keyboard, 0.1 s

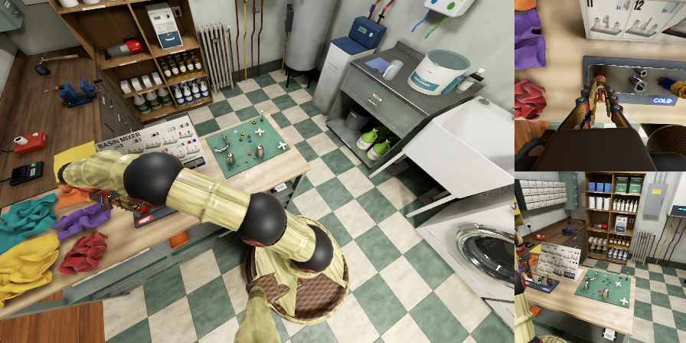R -562 752 263, 0 100 0, 85 0 53, 15. Base. Camera 860, 1 86 50, 100 -1 0

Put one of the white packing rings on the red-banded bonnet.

> z14
